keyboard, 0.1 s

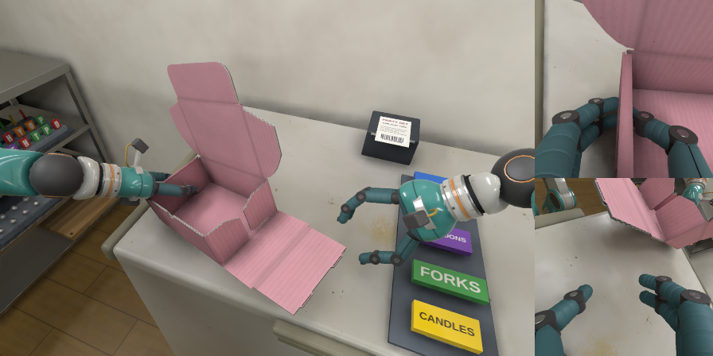R 147 406 313, -71 68 19, -39 -60 70, 57, tips 0 -48 146, 12 26 146, -12 27 146. L -165 449 459, 72 54 43, 66 -35 -67, 3, tips 0 8 141, 12 -12 145, -12 -13 145. Base. Camera 1269, 0 68 74, 100 0 0

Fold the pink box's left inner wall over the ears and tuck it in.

R> d3 f1 i2 q3 l2 x10 thumb 0 2 0 L> x3
